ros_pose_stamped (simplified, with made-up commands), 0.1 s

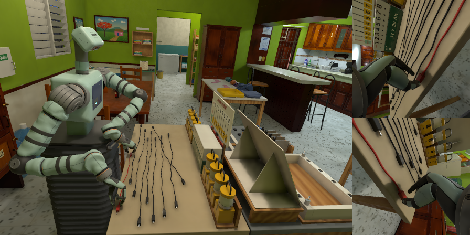R 263 -450 31, 1 -42 -91, 100 1 0, 9, tips 13 24 104, 13 54 105, 5 37 63. L 263 -49 29, 0 42 -91, -100 -1 0, 9, tips 12 -24 105, 13 -55 105, 5 -37 63. Base. Camera 413 -1090 676, 10 92 -37, 99 -8 6
right_pose: {position: {x: 0.2628, y: -0.4504, z: 0.0305}, orientation: {x: 0.689, y: 0.693, z: -0.150, w: 0.153}}
right_gripper: {position: 0.0085}
right_thumb: {thumb_x: 0.0125, thumb_y: 0.0242, thumb_z: 0.1045}
right_index: {index_x: 0.0127, index_y: 0.0540, index_z: 0.1055}
right_middle: {middle_x: 0.0054, middle_y: 0.0367, middle_z: 0.0626}
left_pose: {position: {x: 0.2627, y: -0.0486, z: 0.0295}, orientation: {x: -0.693, y: 0.688, z: 0.153, w: 0.153}}
left_gripper: {position: 0.0090}
left_thumb: {thumb_x: 0.0124, thumb_y: -0.0240, thumb_z: 0.1045}
left_index: {index_x: 0.0127, index_y: -0.0545, index_z: 0.1051}
left_middle: {middle_x: 0.0054, middle_y: -0.0367, middle_z: 0.0626}
base: {forward: 0.0000, left: 0.0000, turn_left: 0.000}

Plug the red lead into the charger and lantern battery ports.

right_pose: {position: {x: 0.2623, y: -0.4506, z: 0.0202}, orientation: {x: 0.690, y: 0.691, z: -0.151, w: 0.152}}
right_gripper: {position: 0.0041}
right_thumb: {thumb_x: 0.0125, thumb_y: 0.0282, thumb_z: 0.1045}
right_index: {index_x: 0.0132, index_y: 0.0495, index_z: 0.1055}
right_middle: {middle_x: 0.0054, middle_y: 0.0368, middle_z: 0.0631}
left_pose: {position: {x: 0.2625, y: -0.0488, z: 0.0197}, orientation: {x: -0.693, y: 0.688, z: 0.152, w: 0.153}}
left_gripper: {position: 0.0049}
left_thumb: {thumb_x: 0.0124, thumb_y: -0.0285, thumb_z: 0.1045}
left_index: {index_x: 0.0127, index_y: -0.0515, index_z: 0.1051}
left_middle: {middle_x: 0.0054, middle_y: -0.0368, middle_z: 0.0631}
